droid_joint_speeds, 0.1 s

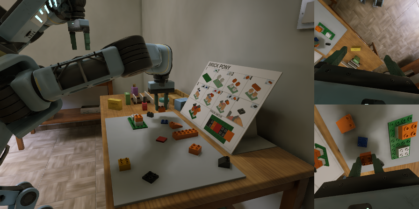R joints -28 140 59 75 112 -81 -26, 629 -325 69, 0 -1 -100, -81 58 0, 31. L joints 164 14 -85 75 -57 111 -111, 478 52 334, 0 0 -100, 0 100 0, 110. Torso joints 238. Base. Camera -32 -850 347, 73 61 -30, 64 -77 0

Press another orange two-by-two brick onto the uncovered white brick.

[0.23, -0.13, -0.03, 0.93, -0.07, 0.18, 0.64, 0.82, 0.00, 0.00, 0.00, 0.00, 0.00, 0.00, 0.00, 0.00, 0.000, 0.000, 0.000, 0.00]
